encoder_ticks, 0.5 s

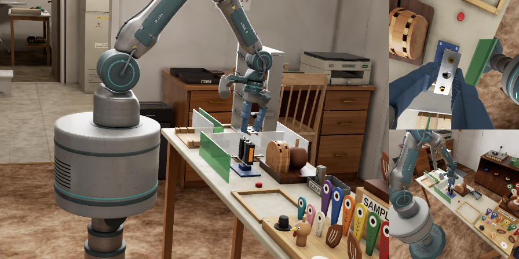R joints 21 31 114 -1 41 -90, 465 -170 165, -10 3 -99, -93 35 11, 29. Torso joints 204. Base. Camera -861 -1468 658, 62 74 -26, 78 -63 7
2288,2402,3345,2040,2514,1025,29,204,0,0,2048

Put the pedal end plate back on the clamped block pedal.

2277,2431,3346,2048,2482,1030,24,204,0,0,2048
